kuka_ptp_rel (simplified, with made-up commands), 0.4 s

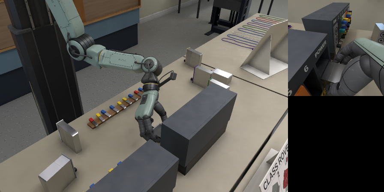R joints -21 14 80 -46 -76 123, 684 67 106, 59 7 -81, 9 -100 -2, 47, tips 19 22 149, 30 88 150, 8 88 149, -14 51 67. Torso joints 767. Base. Camera 1099 -402 754, -59 54 -60, 68 73 0

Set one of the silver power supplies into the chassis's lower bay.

PTP_REL {A1 -0.04, A2 -0.06, A3 0.11, A4 -0.02, A5 -0.04, A6 0.02}
GRIP(42.6)
SET_thumb({thumb_x -4.7, thumb_y -42.1, thumb_z 12.2})
SET_index({index_x 2.0, index_y 22.2, index_z 5.2})
SET_middle({middle_x -0.4, middle_y 19.4, middle_z 6.1})
